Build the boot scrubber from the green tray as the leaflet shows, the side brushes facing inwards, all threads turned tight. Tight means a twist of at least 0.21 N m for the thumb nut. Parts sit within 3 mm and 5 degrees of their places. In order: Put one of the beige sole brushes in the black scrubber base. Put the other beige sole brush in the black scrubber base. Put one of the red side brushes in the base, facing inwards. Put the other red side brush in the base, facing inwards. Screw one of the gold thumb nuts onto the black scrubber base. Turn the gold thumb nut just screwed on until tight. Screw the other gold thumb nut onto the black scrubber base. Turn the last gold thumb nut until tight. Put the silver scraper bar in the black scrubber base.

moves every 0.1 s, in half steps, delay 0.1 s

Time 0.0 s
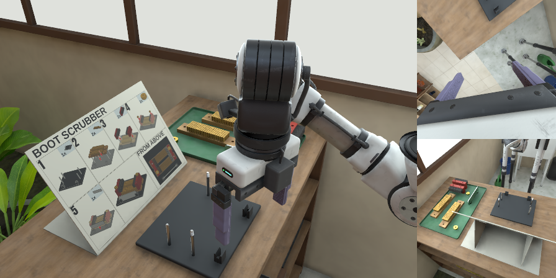C534 R510603345498600501576501565110e529584423

hold
R498504510
R498510526502498502500
R496518550504498503500e527502545
R494524572506496503460e544500564
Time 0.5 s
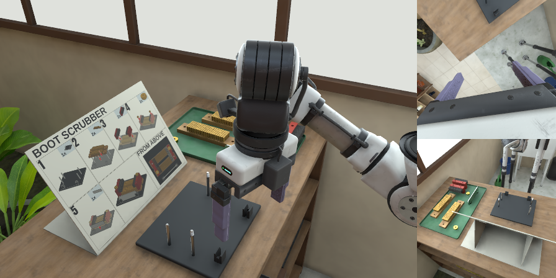C534 R510604348497600501575501566110e529585425

R491530590505496505460e550510575
R491534600505496505467e563510580
R490536606507494505500e570510579
R490536606507494505500e577506572
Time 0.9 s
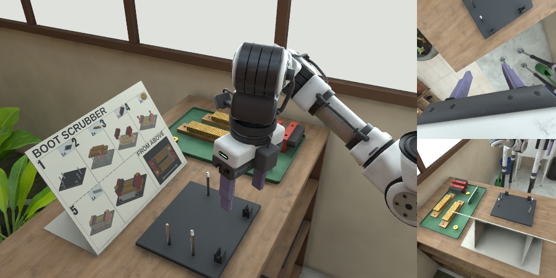C534 R508611368494600505573501568063e540587440

R490536604507494505500e572516567
R488536605507496505500e577514560
R488536605507496505500e580514554
R490534604507496507500e577520548
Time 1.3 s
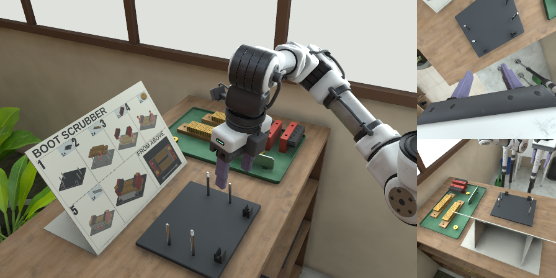C534 R506619390490599509570501571063e556589455

R490534604507494507500e582514542
R490536606507494505500e577518537
R490536606507496505500
R490536604507496507500e571522526
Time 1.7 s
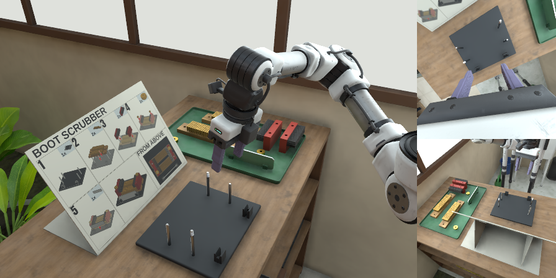C534 R504626412485598513567500574063e573593464

R490536604507494507500e576512521
R490534606507494507500e568522520
R490534606505496507500
R490536606505496505500
